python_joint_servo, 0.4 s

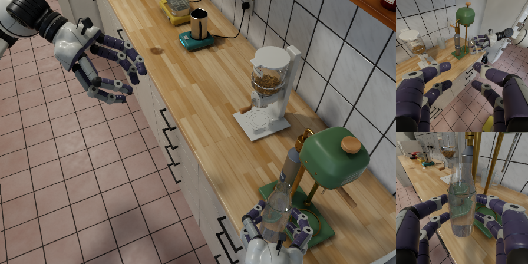R joints 79 40 -72 75 117 -39 49, 1010 -177 153, 51 78 -37, 84 -55 0, 73, tips 29 -49 235, 29 50 234, -29 50 234, -29 -49 234. L joints 106 61 -65 119 -86 68 -64, 683 252 435, 64 -53 -56, -63 -77 0, 60, tips 30 43 234, 29 -43 235, -29 -43 234, -29 43 234. Torso joints 549. Camera 649 -522 1116, 19 60 -78, 95 -32 -1
right.servo_j([1.382, 0.706, -1.258, 1.310, 2.043, -0.672, 0.854])
right.gripper.move(0.073)
right.move_thumb(0.029, -0.049, 0.235)
right.move_index(0.029, 0.050, 0.234)
right.move_middle(-0.029, 0.050, 0.234)
right.move_ring(-0.029, -0.049, 0.234)
left.servo_j([1.851, 1.071, -1.126, 2.076, -1.497, 1.192, -1.118])
left.gripper.move(0.060)
left.move_thumb(0.030, 0.043, 0.234)
left.move_index(0.029, -0.043, 0.235)
left.move_middle(-0.029, -0.043, 0.234)
left.move_ring(-0.029, 0.043, 0.234)
torso.move(0.549)

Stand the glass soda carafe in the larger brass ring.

right.servo_j([1.410, 0.713, -1.215, 1.128, 2.109, -0.852, 0.716])
right.gripper.move(0.059)
right.move_thumb(0.029, -0.025, 0.229)
right.move_index(0.029, 0.016, 0.226)
right.move_middle(-0.029, 0.017, 0.226)
right.move_ring(-0.029, -0.016, 0.226)
left.servo_j([1.852, 1.071, -1.125, 2.075, -1.494, 1.194, -1.119])
left.gripper.move(0.061)
left.move_ring(-0.029, 0.042, 0.235)
torso.move(0.548)
